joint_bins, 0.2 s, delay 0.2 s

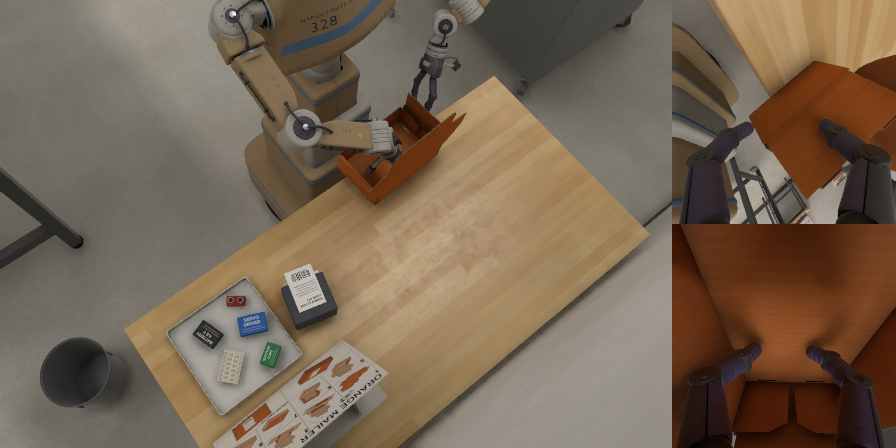R joints 66 6 -95 68 -55 -7 -37, 376 2 19, -2 38 -92, -100 -5 0, 50, tips 0 -33 146, 0 33 147. L joints 73 52 -117 132 -18 -38 -70, 303 141 99, 35 -50 -79, 79 -29 53, 73, tips 0 47 146, 0 -42 146. Torso joints 571. Base. Camera 877 -662 1613, -26 23 -94, 61 79 3

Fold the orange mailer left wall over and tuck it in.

128 128 128 128 128 128 128 120 128 128 127 128 128 128 149 87 126 122 77 126 163 141 128 126 128 128 128 128 128 128 128 128
